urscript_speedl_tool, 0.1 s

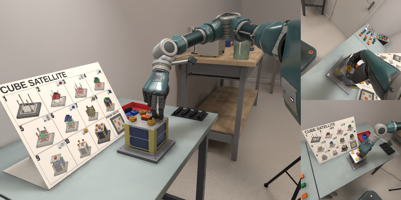R 31 296 760, -1 100 0, -30 0 -95, 23, tips 13 28 124, 25 66 125, 5 67 125, -10 42 56, -22 41 51. Base. Camera 420, 0 31 95, 100 1 0

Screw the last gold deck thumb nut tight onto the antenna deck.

speedl(in_tool([0.015, -0.017, -0.119, 0.00, 0.00, 0.00]), a=5)
rq_move(176)
set_thumb([0.011, -0.027, 0.000])
set_index([0.000, 0.031, 0.000])
set_middle([0.010, 0.036, 0.000])
set_ring([0.001, 0.004, -0.015])
set_little([-0.011, 0.007, -0.008])
set_base([0.000, 0.000, 0.00])
